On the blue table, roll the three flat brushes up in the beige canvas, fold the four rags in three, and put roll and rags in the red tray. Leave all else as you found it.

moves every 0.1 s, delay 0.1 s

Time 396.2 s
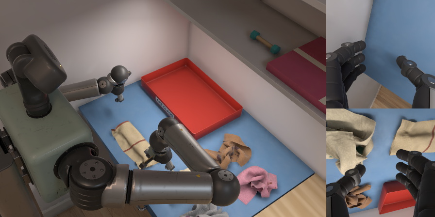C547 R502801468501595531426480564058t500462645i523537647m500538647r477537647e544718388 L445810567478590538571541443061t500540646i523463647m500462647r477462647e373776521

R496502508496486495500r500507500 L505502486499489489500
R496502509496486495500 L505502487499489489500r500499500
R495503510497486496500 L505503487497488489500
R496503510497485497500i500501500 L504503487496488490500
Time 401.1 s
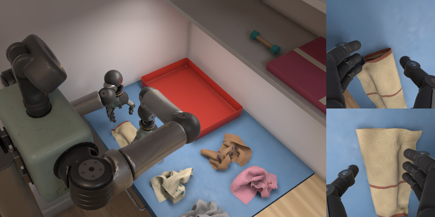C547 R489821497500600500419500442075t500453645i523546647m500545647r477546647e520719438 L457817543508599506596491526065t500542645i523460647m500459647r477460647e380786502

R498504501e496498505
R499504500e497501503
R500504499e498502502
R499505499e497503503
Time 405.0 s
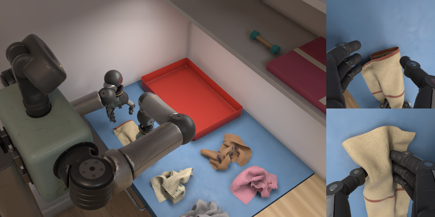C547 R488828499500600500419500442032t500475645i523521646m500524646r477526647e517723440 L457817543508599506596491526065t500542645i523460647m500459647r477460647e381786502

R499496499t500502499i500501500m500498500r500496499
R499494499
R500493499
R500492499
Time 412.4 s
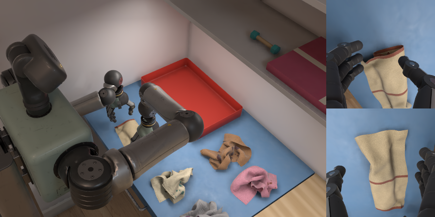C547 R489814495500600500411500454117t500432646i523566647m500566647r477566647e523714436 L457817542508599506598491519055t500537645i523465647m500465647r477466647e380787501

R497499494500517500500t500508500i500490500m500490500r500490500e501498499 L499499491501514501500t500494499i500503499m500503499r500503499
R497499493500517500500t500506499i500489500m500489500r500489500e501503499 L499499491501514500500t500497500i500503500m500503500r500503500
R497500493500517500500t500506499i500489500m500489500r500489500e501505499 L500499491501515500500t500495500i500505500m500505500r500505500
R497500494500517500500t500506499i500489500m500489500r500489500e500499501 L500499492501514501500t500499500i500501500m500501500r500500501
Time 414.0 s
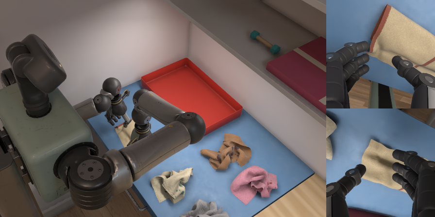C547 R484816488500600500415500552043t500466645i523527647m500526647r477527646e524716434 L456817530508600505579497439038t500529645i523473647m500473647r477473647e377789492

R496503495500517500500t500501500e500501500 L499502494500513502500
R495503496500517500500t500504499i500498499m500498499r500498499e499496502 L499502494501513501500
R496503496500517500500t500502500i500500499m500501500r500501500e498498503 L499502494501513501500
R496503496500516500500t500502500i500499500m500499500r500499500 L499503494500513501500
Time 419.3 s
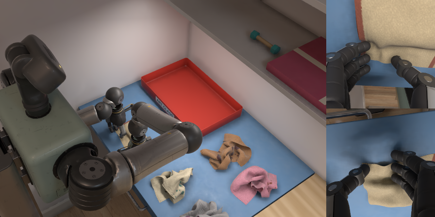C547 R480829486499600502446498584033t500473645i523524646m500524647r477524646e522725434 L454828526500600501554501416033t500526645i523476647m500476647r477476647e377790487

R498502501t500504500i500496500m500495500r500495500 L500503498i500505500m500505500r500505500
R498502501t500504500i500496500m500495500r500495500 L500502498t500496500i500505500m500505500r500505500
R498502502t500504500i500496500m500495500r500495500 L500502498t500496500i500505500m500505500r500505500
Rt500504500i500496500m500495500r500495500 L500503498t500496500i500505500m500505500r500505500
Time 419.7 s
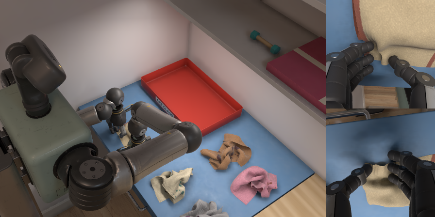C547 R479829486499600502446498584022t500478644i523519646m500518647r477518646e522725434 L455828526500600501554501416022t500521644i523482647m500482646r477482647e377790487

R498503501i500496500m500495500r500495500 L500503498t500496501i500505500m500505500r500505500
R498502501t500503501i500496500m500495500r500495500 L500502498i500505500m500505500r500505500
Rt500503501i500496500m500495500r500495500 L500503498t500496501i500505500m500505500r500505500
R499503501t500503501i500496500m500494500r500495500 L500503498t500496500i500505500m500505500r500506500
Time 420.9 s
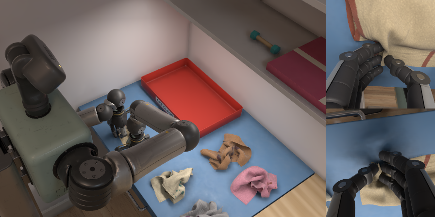C547 R478829489499600503446497584002t500488644i523505647m500508646r477501647e520725436 L456828524500600502554502416001t500514644i523497646m500496647r477499647e377790488

Rt500504499i500499498m500497499r500499499 L499502498
Rt500508498i500498498m500496499r500497499
Rm500496499r500497499 L499502499
Rr500498499
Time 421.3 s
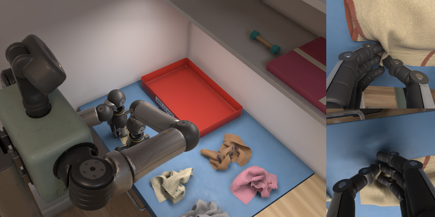C547 R478829489499600503446497584000t500490644i523502646m500507646r477499646e520725436 L456828523500600502554502416000t500512644i523499645m500494647r477502645e377790488

hold
Rt500506498
Rm500495498r500499499 Lm500506498
Rt500510495i500497498m500493497r500497498 Lt500489496i500503499m500508497r500503499
Rt500512495i500496498m500492497r500496498 Lt500488495i500504499m500509497r500503498
hold
Rt500511495m500491497 Li500502499
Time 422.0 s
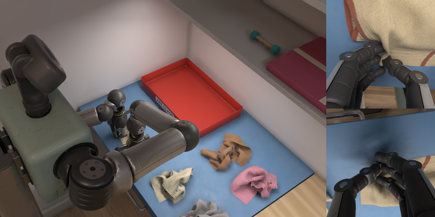C547 R478829489499600503446497584000t500491644i523499644m500508647r477497644e520725436 L456828523500600502554502416000t500511644i523501644m500494647r477504644e377790488

Lt500488495
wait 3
R500500499 L498500500
R499497499500500499500 L498498500500500499500
R499494498 L497495499501500498500r500501500
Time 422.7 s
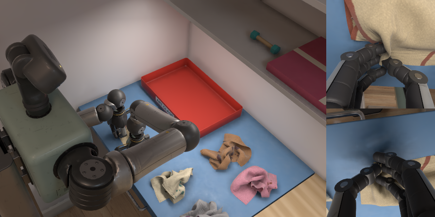C547 R478828489499600503446497584000t500492644i523498643m500508647r477496644e520725436 L456828524500600502554501416000t500510644i523502644m500493647r477505643e377790487

R498491497501500498500 L497491499501499498500
R498490496501500498500t500510495r500497499 L496491498501499497500i500501500
R497492497501499498500 L496492498501500497500t500489495m500511496
R497494497501500498500 L495495497501501498500
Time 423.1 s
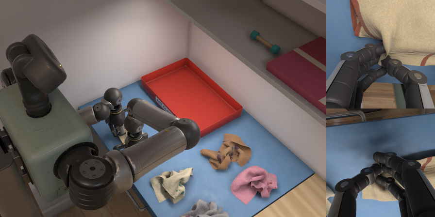C547 R477825488501600504445497584000t500492644i523498643m500509647r477497645e521723436 L454825523504600503555500416000t500510644i523503644m500493648r477506643e374789486

R496496496501500498500i500499500 L496496498502500498500
R495497495501500499500 L495497497502500498500t500489495
R495498495502500500500 L494497495501500498500
R494498494502500500500m500489496 L493497495501500498500
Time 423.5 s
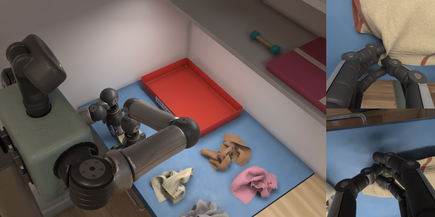C547 R475824487503600506445496584000t500492644i523497643m500509647r477497645e521723436 L452824522507600505555500416000t500509644i523503644m500492648r477506643e370789485

R493497493 L492497494502500498500
R492498494501500499500 L491498494
R492499494502500499500 L491499494501500499500
R493499495 L493499495501500499500
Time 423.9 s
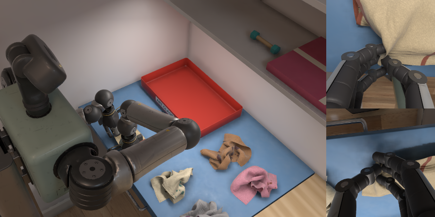C547 R471823485504600508445495583000t500492644i523497643m500509647r477497645e521723436 L449823520510599507555501416000t500509644i523503644m500492648r477506643e365788482

R495499496 L495499495501500499500
R497499497501500500500
Lm500512495
hold
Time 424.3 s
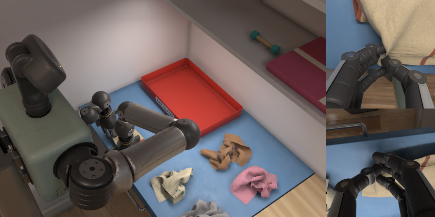C547 R470823484504599510445494583000t500492644i523497643m500509647r477497645e521724436 L448823519511599508555501416000t500509644i523503644m500492648r477506643e363788482

hold
R500503498499501500500 L499503499500500501500
R500506498497501501500 L499506499499500502500
R500508498497501501500t500511495 L499507499498500502500
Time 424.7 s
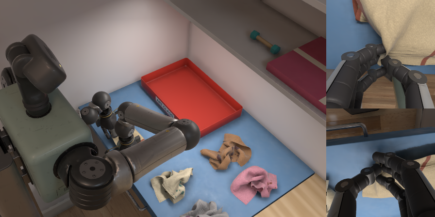C547 R470824484503600507446496584000t500492644i523497643m500509647r477497645e520725436 L448824519509599507555501416000t500509644i523503644m500492648r477506643e364788481

R500507498497501501500 L499506500499500502500
R500504498 L499503499
R500501498
L499500499500500500500
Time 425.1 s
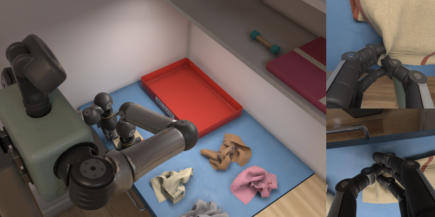C547 R470826484502600505446497584000t500493644i523497643m500509647r477498646e520726437 L447826519507600506554501416000t500509644i523503644m500492648r477506643e364788481

hold
L500499499
Rt500510495 Lm500511495
R500499498t500504497i500506501m500495497r500502499 Lt500495497i500494501m500505497r500493502
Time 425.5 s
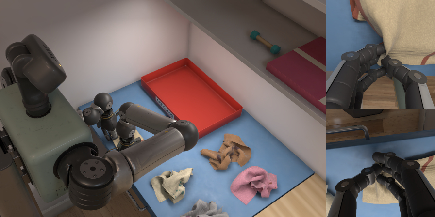C547 R470827483502600505446497584000t500493644i523497643m500509647r477498646e520726437 L447826519507600505554501416000t500509644i523503644m500492648r477506643e365788481

R500499497t500492500i500518503m500506499r500515501 L499499500t500506500i500483503m500493499r500481504
R501499497t500484501i500523503m500513499r500517500 L498499501t500514501i500477503m500486499r500475503
R501499497t500482502i500520502m500514500r500520500 L498499501t500516502i500480502m500484500r500478502
R501499497t500488501 L499499501t500511501m500490500
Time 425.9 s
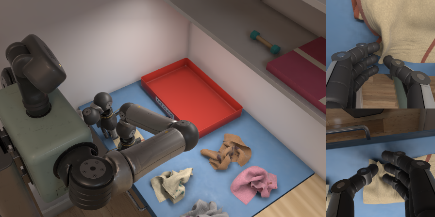C547 R471826483502600505446497584020t500481645i523517646m500519646r477514646e520726436 L447826520507600506554501416020t500519645i523483647m500481647r477484647e365788481

R501500497m500504500 L499499501
R501500497r500504501 L498499501
R501499497 L498499501
R501499496 L498499501
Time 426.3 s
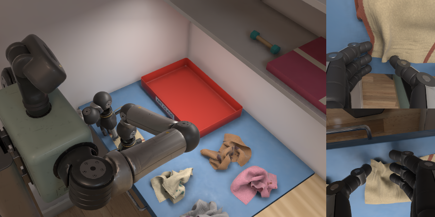C547 R471827482502600505446497584029t500475645i523523647m500523646r477523647e521726435 L446826521507600506555501416029t500524645i523477647m500477647r477477647e365788480

R501499497 L498499501
R501500497 L498500501
R501500497 L499500501
R501499497 L499499501
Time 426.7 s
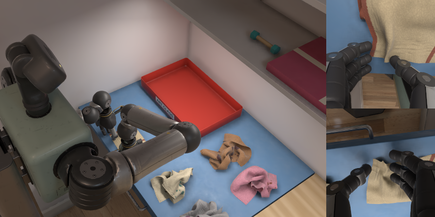C547 R472827481502600505446497584030t500475645i523523647m500523646r477524647e521726435 L446826521507600505554501416030t500525645i523477647m500477647r477477647e365788480

R501499497
hold
hold
hold
R501494499500499500500t500496500i500504500m500504500r500503500 L500494500500500499500t500503500i500497500m500497500r500497500
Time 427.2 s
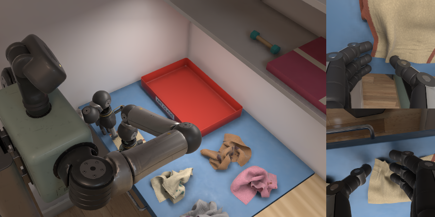C547 R472827480502600505446497584030t500475645i523523647m500523646r477524647e522726434 L446826522507600506554501416030t500525645i523477647m500477647r477477647e365788480

R502488499501498500500t500493500i500508500m500508500r500507500e504490499 L500489501501499498500t500507500i500493500m500493500r500493500
R504483500501497500500t500490500i500510500m500510500r500510500e506486498 L501485502502498497500t500510500i500490500m500490500r500491500
R506481500501496499500t500489500i500511500m500511500r500511500e506487497 L501483503503499497500t500511500i500489500m500489500r500489500
R507485500501493499500t500489500i500511500m500511500r500511500e505488497 L503486504502504498500t500512500i500489500m500489500r500489500
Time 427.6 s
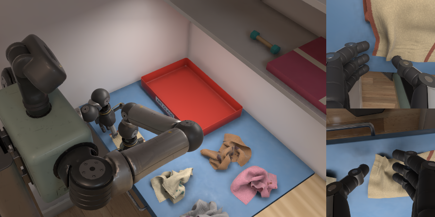C547 R474821481502600506443497582045t500468645i523531647m500531646r477531647e524721433 L446822523510599508556500417044t500531645i523470647m500470647r477470647e364788482

R508491501500489500500e505488497 L505491505502510499500
R508495501499486501500m500504500e503492498 L506495505502513501500
R510495502498484500500 L506495506502515502500
R510495502498484500500 L507495506502516502500
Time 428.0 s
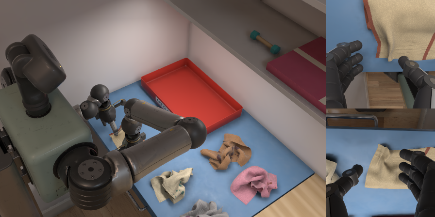C547 R477818482501600505430497571062t500460645i523540647m500539646r477540647e526717433 L448818526512599509543503410062t500541645i523461647m500461647r477461647e367788483

R510496502499484500500 L507495506501516501500
R510496502499484500500 L507496506501516501500
R510496502499485500500 L508496506502516502500
R509497503499485500500 L508497506502516502500
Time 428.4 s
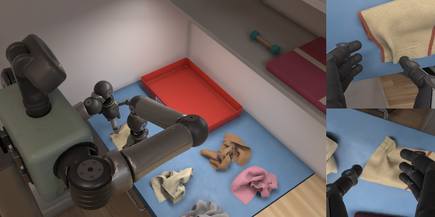C547 R482816483500600503415499552063t500459645i523540647m500539646r477540647e526713432 L451816529512599508519506402063t500541645i523461647m500461647r477461647e373790483

R509498503499484500500 L507498506502516502500
R508498502499484500500 L506498505502516501500
R507499501499484500500 L506498504502516501500
R506499500499485500500 L505499503501516502500
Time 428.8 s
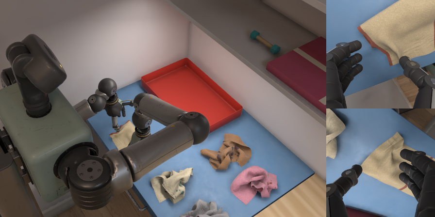C547 R486815485500600501405499530063t500459645i523540647m500539646r477540647e526711432 L454816532511599508495509401063t500541645i523461647m500461647r477461647e377790484

R505499500499486500500 L504499503501516502500
R505499500500486500500e499491502 L504499503501516502500
R505500500500486500500e499492502 L503499503501516502500
R504500500500486500500 L503499502500516502500
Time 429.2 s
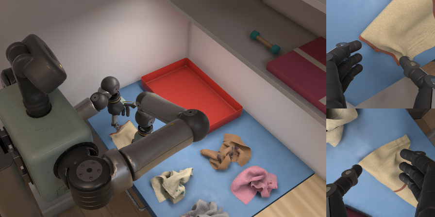C547 R488815485500600500400500509063t500459645i523540647m500539646r477540647e526708433 L456816534510599507470510405063t500541645i523461647m500461647r477461647e381791483

R504499500501486500500 L503500502500516502500
R504499500501486500500 L503499502501516501500
R504500499500486500500 L503500502501515501500
R503500499500486500500 L503500501501516502500
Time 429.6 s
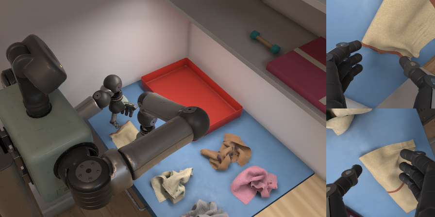C547 R490815486500600500401500487063t500459645i523540647m500539646r477540647e526706433 L458816535509599506448510415063t500541645i523461647m500461647r477461647e385791483

R503500500500486500500 L502500501501516502500
R503501500501487500500 L502501502501516502500
R503501499501487500500 L502501501500516502500
R502501499500486500500 L502501500500516502500
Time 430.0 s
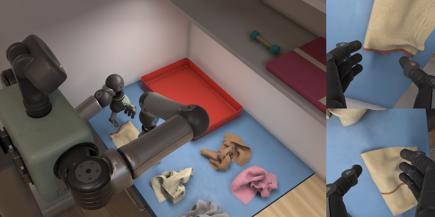C547 R491816486500600500406500467063t500459645i523540647m500539646r477540647e526705433 L459817536507600505429509431063t500541645i523461647m500461647r477461647e388791482

R501501499500486500500 L501501500501515502500
R500502499500489500500 L500501500501512501500
R500501499500493500500 L500501500500509501500
R500500499500496500500 L500501499500505501500
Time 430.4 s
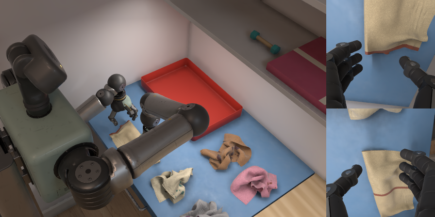C547 R492817486499600499413499450063t500459645i523540647m500539646r477540647e525704434 L459817537506600504416507447063t500541645i523461647m500461647r477461647e390791482

hold
hold
hold
R500500499
R500503499501500499500 L501501499
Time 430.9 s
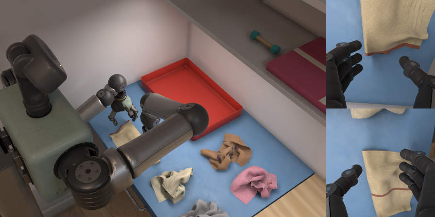C547 R492817486499600499414499448063t500459645i523540647m500539646r477540647e525704434 L460818537505600504414507449063t500541645i523461647m500461647r477461647e390791482

R501505500 L502504500
R501505500 L502504500499499501500
R501504500 L502503500
R500505500 L502504499
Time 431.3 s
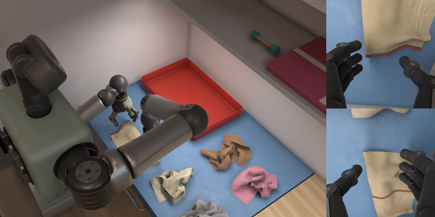C547 R493819487500600500414500448063t500459645i523540647m500539646r477540647e525706435 L460820537504600503415505448063t500541645i523461647m500461647r477461647e391791483

R500505500 L502504499499500501500
R501505500 L502504499499499501500
R502504500 L502503499
R501504500500499500500 L501504499500500501500
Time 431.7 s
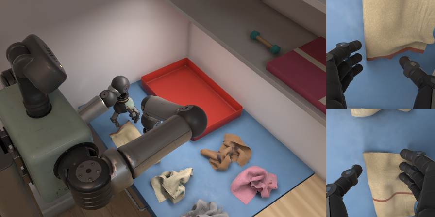C547 R493822487500600500414500448063t500459645i523540647m500539646r477540647e525708435 L462822537503600502415504447063t500541645i523461647m500461647r477461647e392791483

R500505499 L500504499499500501500
R499505499e498502502 L500504500
R499505499e498502502 L500504499
R500505499e499504501 L500504499500499501500
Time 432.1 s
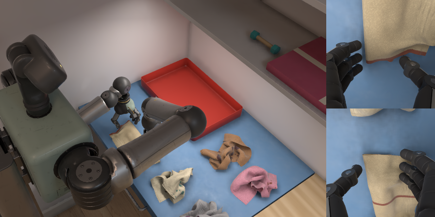C547 R493824487500600500415500447063t500459645i523540647m500539646r477540647e524708436 L462824537502600501415502447063t500541645i523461647m500461647r477461647e392791483

R500505499e499503500 L499504499
R500505499 L500504499
R499505499 L500505499
R499505499 L499505499
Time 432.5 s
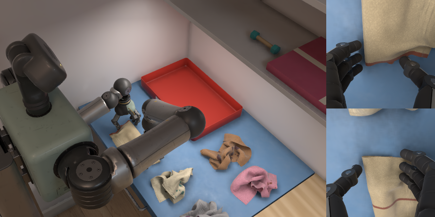C547 R493827487500600500415500447063t500459645i523540647m500539646r477540647e523710436 L462826537501600501415501447063t500541645i523461647m500461647r477461647e392790483

R500503499 L499502499499500501500
L500501499
R499500499 L500500499
hold
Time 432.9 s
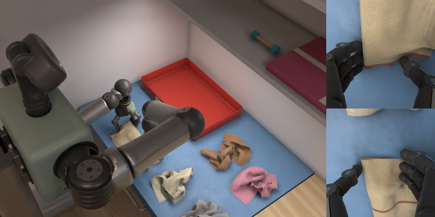C547 R493828487500600500415500447063t500459645i523540647m500539646r477540647e523711436 L462828537500600500415500447063t500541645i523461647m500461647r477461647e392790483

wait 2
Rt500502500i500498500m500498500r500498500 Lt500498500i500502500m500502500r500502500
Rt500505500i500495500m500495500r500495500 Lt500495500i500505500m500505500r500505500
hold
Rt500505500i500495500m500495500r500495500 Lt500495500i500505500m500505500r500505500
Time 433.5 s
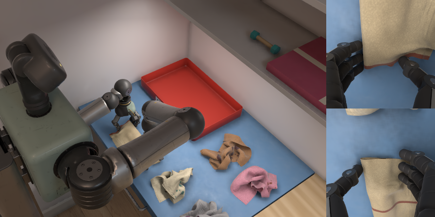C547 R493828487500600500415500447056t500462645i523536647m500536647r477537647e523711437 L462827537500600500415500447057t500538645i523464647m500464647r477464647e392790483

Rt500505500i500495500m500495500r500495500 Lt500495500i500505500m500505500r500505500
Ri500498500m500498500r500498500 Lt500497499i500502499m500502499r500502499
Rt500510498i500495499m500495499r500494499 Lt500490498i500505499m500505499r500506499
Rt500517496i500491498m500491498r500491498 Lt500484496i500508498m500508498r500509498
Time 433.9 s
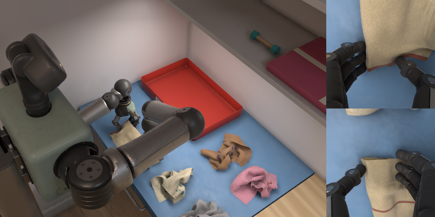C547 R493828487500600500415500447046t500468645i523532647m500532646r477532647e523711437 L462827537500600500415500447047t500533644i523469646m500469646r477469646e392790483

Rt500517496i500490498m500491498r500490498 Lt500483496i500509498m500509498r500509498
Rt500509498i500493499m500493499 Lt500490498i500507499m500507499r500506499
Rt500503500i500496500m500496500r500496500 Lt500497500i500504500m500504500r500504500
Rt500499502i500498501m500498501 Lt500501502i500502501m500502501r500502501
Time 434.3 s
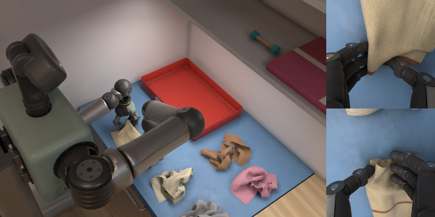C547 R493828487500600500415500447023t500481642i523523645m500523645r477523645e523711437 L462827537500600500415500447024t500519642i523477645m500477645r477478645e392790483

Rt500497502r500499501 Lt500503502
Lt500503502
Rt500498501
Rm500500501 Lt500502501m500500501
Rt500498501 Li500501501
Lt500494502m500504501
Lt500489498m500510497
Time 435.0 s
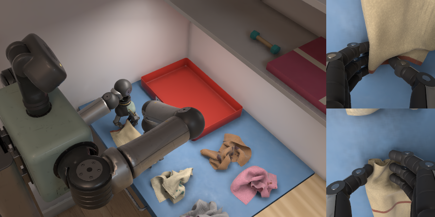C547 R493828487500600500415500447026t500478644i523522646m500522646r477522646e523711436 L462827537500600500415500447027t500523644i523478646m500478646r477479646e392790483

Ri500500501 Lt500488498m500510497
Lt500487497m500510497
Lt500488497m500508497
Lt500488496m500508497
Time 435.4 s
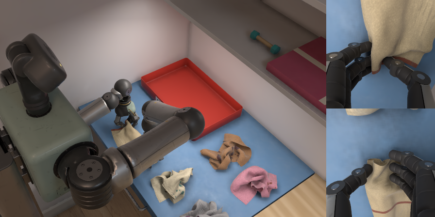C547 R493828487500600500415500447027t500477644i523522647m500522647r477522646e523711437 L462827537500600500415500447004t500510643i523478647m500488644r477479646e392790483

Lm500508497
hold
hold
hold
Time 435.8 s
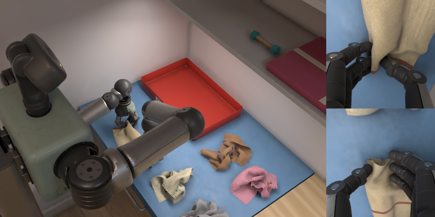C547 R493828487500600500415500447027t500477644i523522647m500522647r477522646e523711437 L462827537500600500415500447000t500506642i523478647m500489644r477479646e392790483

Rt500503501m500494500
Rt500512498m500490497
Rt500512498m500490497
Rt500513497m500490497
Rt500512497m500491497
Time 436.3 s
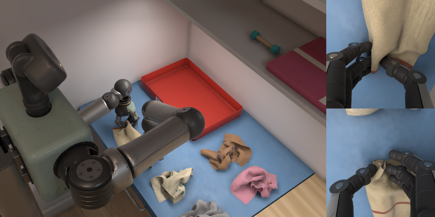C547 R493828487500600500415500447006t500488643i523522647m500512644r477522646e523711437 L462827537500600500415500447000t500506642i523478647m500489644r477479646e392790483

Rt500512497m500492497
Rt500510497m500492497
hold
hold
R500498499501500500500 L500498499
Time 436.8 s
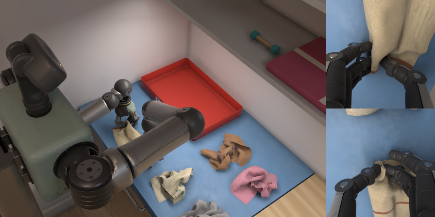C547 R493828487500600500415500447000t500493643i523522647m500511644r477522646e523711437 L462827537500600500415500447000t500506642i523478647m500489644r477479646e392790483

R500497499 L500497499501501499500
R500495498501500499500 L499495499
R499493498502500499500 L499494499501500499500
R499493499 L499493499501500499500
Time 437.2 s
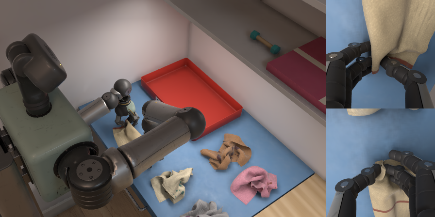C547 R493827487501600501415501447000t500493643i523522647m500511644r477522646e524710435 L462826537501600501415501447000t500506642i523478647m500489644r477479646e392790483

R500493499501500499500 L499493499501500499500
R501493499501500499500 L499494499501500499500
R500493499502500500500 L500494499501500498500
R500494498502500500500 L500493499501500498500
